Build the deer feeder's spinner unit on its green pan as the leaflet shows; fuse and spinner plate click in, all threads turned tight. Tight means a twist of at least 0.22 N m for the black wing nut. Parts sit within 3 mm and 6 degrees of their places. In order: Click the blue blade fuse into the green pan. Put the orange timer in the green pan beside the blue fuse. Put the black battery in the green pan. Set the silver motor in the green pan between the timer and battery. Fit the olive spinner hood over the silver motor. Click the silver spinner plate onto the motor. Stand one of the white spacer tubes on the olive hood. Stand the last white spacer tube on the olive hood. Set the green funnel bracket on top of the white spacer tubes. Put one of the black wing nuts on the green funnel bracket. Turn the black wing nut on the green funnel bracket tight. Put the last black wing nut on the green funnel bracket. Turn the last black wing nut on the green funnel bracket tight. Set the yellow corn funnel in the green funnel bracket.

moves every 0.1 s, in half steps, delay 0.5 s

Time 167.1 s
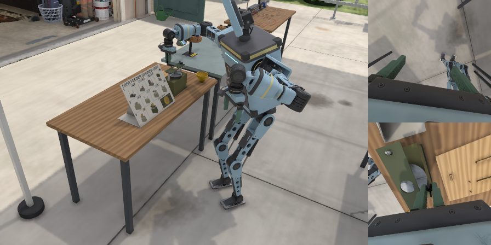C533 R476727795500600500410500544014e544670832 L563689556500600499465500594110e635663556

R505502474500480500500
R501500492500494500500
hold
hold
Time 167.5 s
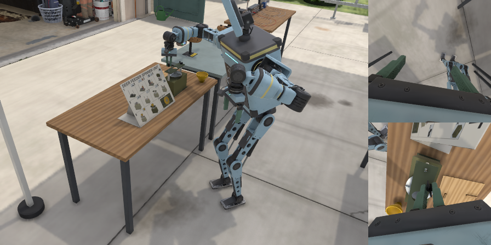C533 R479726774500600500401500484014e534673827 L563689556500600499465500594110e635662556

R499510502
R497520503497500501500
R497524503
R499522502
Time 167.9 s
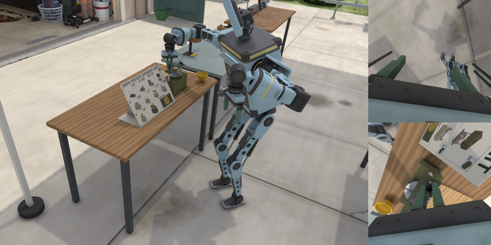C533 R479726769500600501404500471014e532673826 L563689556500600500465500594110e635662556

R500520500
R500524500
R499514502
hold
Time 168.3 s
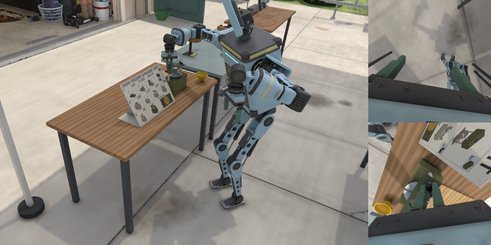C533 R479729770500600500404500471014e532674826 L563689556500600500465500594110e635662556

hold
hold
R499508502500544500500
R499508502500586500500
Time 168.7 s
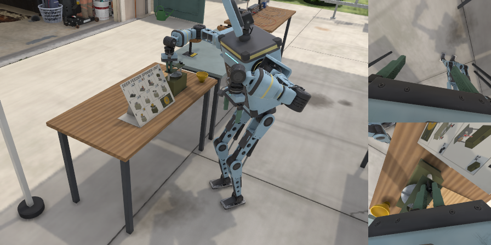C533 R479732769499600500404499471014e532674826 L563689556500600500465500594110e635662556

R499508502500604500500
R499508502500606500500
R499508502500606500500
R499508504500606500500
